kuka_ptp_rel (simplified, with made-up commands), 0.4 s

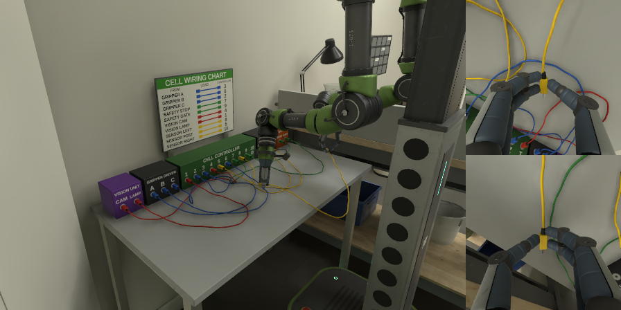R joints -6 -16 96 -26 -103 -46, 318 -238 871, 9 5 -99, 60 79 9, 8, tips 0 -13 144, 12 11 146, -12 12 146. L joints -7 -16 95 -27 -103 -46, 322 238 872, 9 -3 -100, -60 79 -8, 8, tips 0 14 145, 12 -11 146, -12 -11 146. Torso joints 826. Base. Camera -311 1035 1397, 65 -66 -38, -71 -70 -2

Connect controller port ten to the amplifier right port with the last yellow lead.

R: PTP_REL {A1 0.63, A2 2.67, A3 -1.69, A4 -4.06, A5 7.15, A6 -13.43}
R: GRIP(0.0)
L: PTP_REL {A1 -14.80, A2 7.13, A3 -5.99, A4 -0.04, A5 -1.21, A6 0.00}
L: GRIP(0.0)
